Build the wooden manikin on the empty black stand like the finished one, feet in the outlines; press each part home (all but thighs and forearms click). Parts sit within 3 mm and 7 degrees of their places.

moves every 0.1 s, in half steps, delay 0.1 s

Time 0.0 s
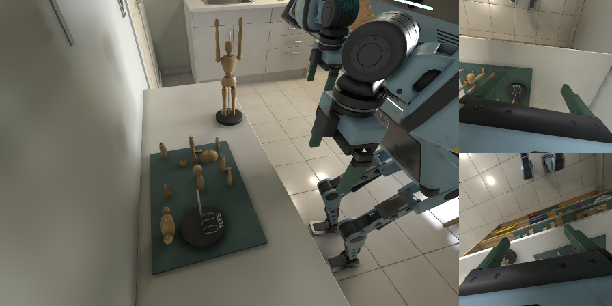C544 R572592418500600501513501401110e565551493 L546581321501600500514500401110e606548277

hold
R500498500e494508498 L500502500
R500492500e485522491
R500484500e479528487 Le502492498
R500478500e481522485 Le502488496
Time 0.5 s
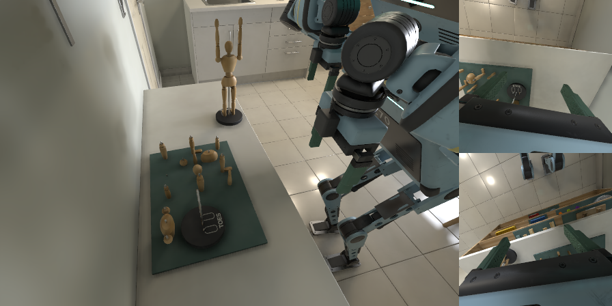C544 R572590418499600501513501401110e563553493 L546581321501600500514500401110e606547277

R500472500e485512485 L500502500e502482496
R500468500e487504485 Le502478496
R500464500e491498485 Le502476496
R500460500e493494486 L498502500e502476496
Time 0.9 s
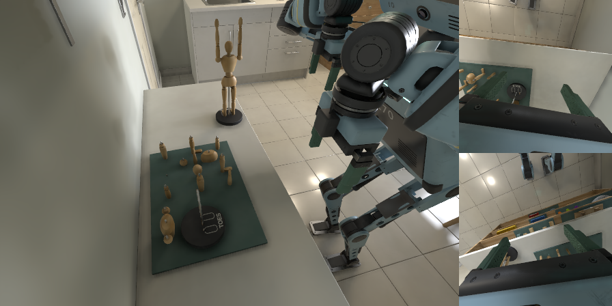C544 R572582418499600501513501401110e560556489 L546581321501600500513500401110e607542276

R502460500e495492484 Le502476496
R500460500e497488486 Le504472496
R500464500e501484490 Le504472498
R500468500e502480494 L500500500e504474498
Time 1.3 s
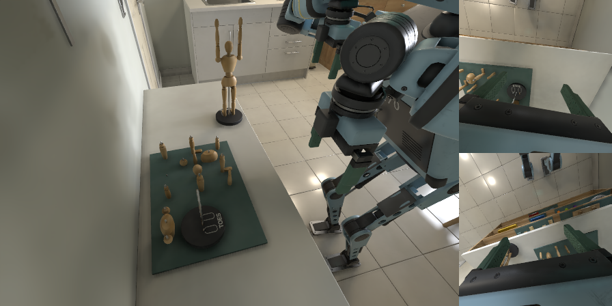C544 R572574418499600501513501401110e559553486 L546582321501600500514500401110e608536276

R500474500e504478498 L500500500e502480498
R498480500e506478500 L500496500e502482500
R498488502 Le502488500
hold
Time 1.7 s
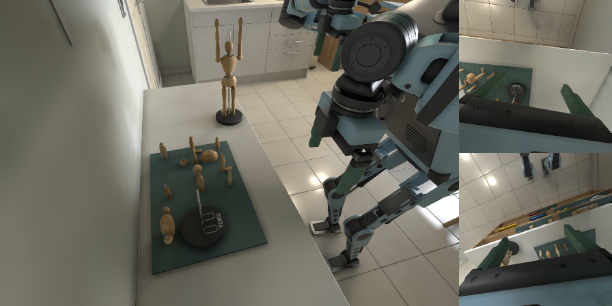C544 R572569418500600501513501401110e560549486 L546581320501600500514500401110e608533276

R500498500
hold
hold
hold
hold
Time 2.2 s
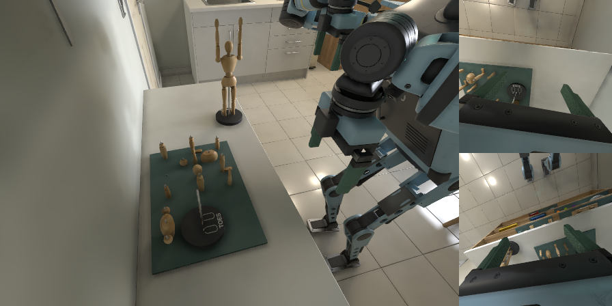C544 R572569418499600501513501401110e560549486 L546581321501600500513500401110e608532276

B504498500
B514493500
B526486500
B537480500
B546475500
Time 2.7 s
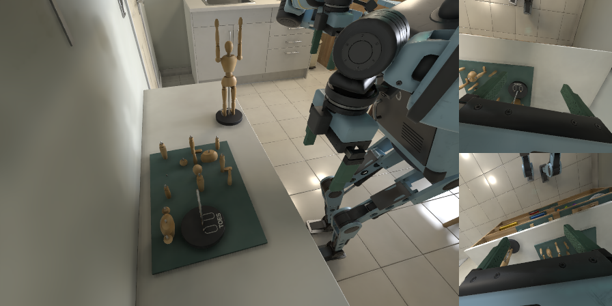C544 R568569420499600501513501401110e554549488 L542581322500600500514500401110e602532278

B552472500
B555470500
B554471500
B550473499
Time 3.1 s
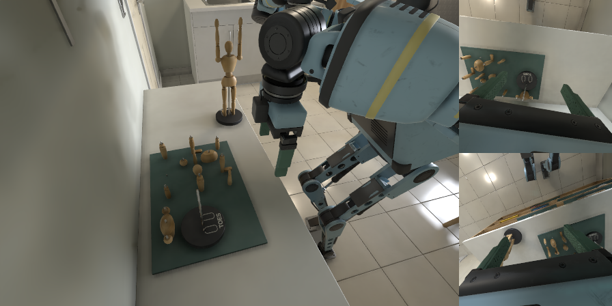C544 R540569430499600501513501401110e525549499 L514581333501600500514500401110e573532289

B543476499
B534481500
B524487500
B512494500
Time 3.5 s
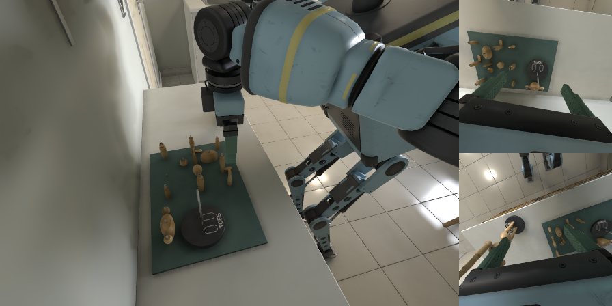C544 R521569438500600501513501401110e509549506 L495581340501600500513500401110e557532295

hold
hold
hold
hold
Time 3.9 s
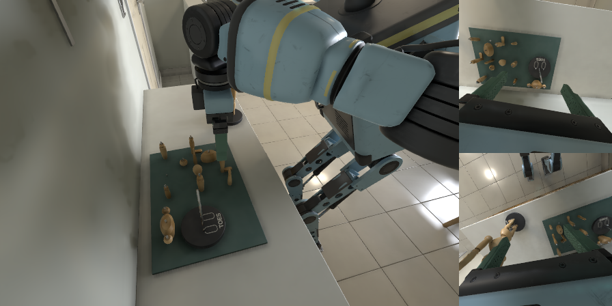C544 R521569438499600501513501401110e508549506 L495581340501600500513500401110e556532295

hold
hold
hold
L511486513500494498460
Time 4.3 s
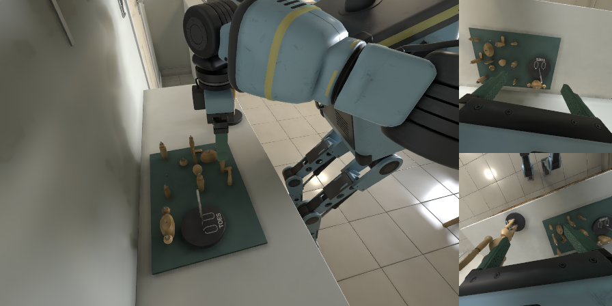C544 R520569438499600501513501401110e508549506 L494581340501600500513500401110e556532295

L520476529500488496460
L533482550500482494460
L542498567501478492460
L543514583503472490463
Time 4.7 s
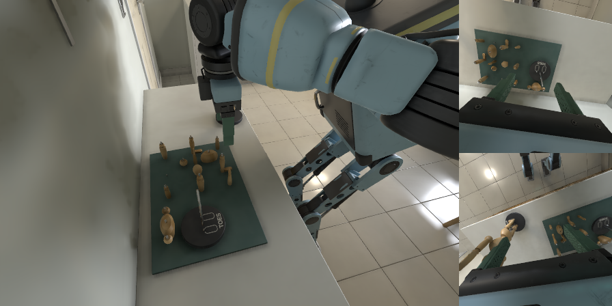C544 R520569438499600501513501401110e508549506 L499578348504600500523499403066e554529298

L539524589505466490500e476484531
L531534588505466488500
L521538585505466488500
L509542581507464490500
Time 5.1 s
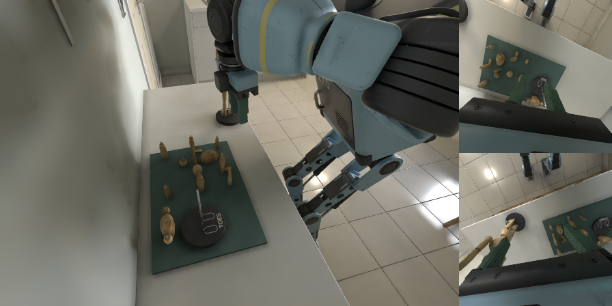C544 R520569438499600501513501401110e508549506 L507584367511599504546499411036e548528306

L501542576509464491500
L493544572509464491500e463510540
L484546569508464493500e465510540
L476548565508464493500
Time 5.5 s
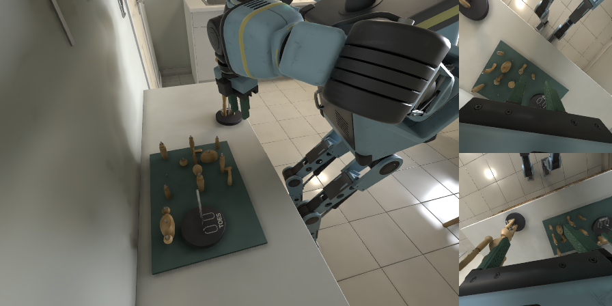C544 R520569438499600501513501401110e508549506 L507592381516598512565499424036e541530312

L468550560510466493500
L460550556510466493500
L455548551510464495500
L449548547510464495500
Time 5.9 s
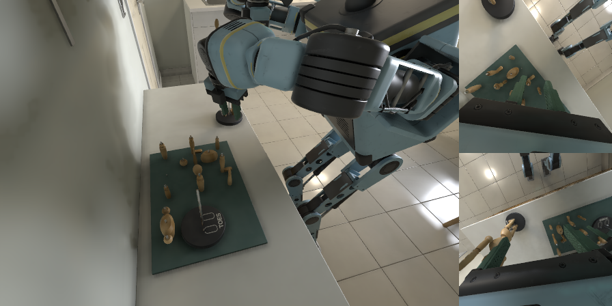C544 R520569438499600501513501401110e508549506 L500603395517596522583499444036e534535320

L441550542512466497500
L435552538512466497500
L430552534512464497500e476540537
L422554531512466499500
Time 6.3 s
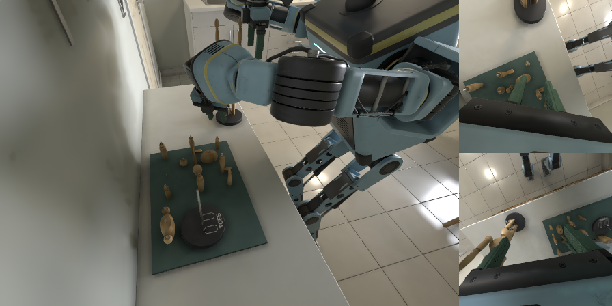C544 R520569438499600501513501401110e508549506 L486615405512593535595499470036e527546329

L418554527510468501500
L425550519510472501500
L433546514508476501500
L445540507506482500500
